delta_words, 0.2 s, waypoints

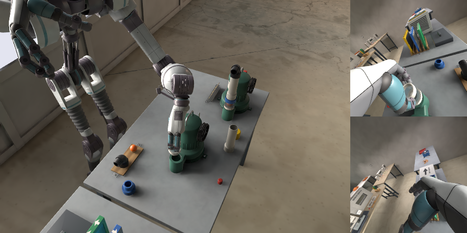R -241 341 572, 82 51 -25, -43 28 -86, 119, tips 21 -14 152, 30 130 154, 6 130 155. L 10 943 812, -1 100 1, 5 -1 100, 41, tips 22 -28 153, 34 -89 154, 9 -90 154. Base. Camera 1125, 1 70 72, 100 -1 0

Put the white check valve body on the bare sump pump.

R away 1 L right 9 down 7 near 11 tipnear 1 cw 1 close 14t502472493i498514497m500514496 B500500500
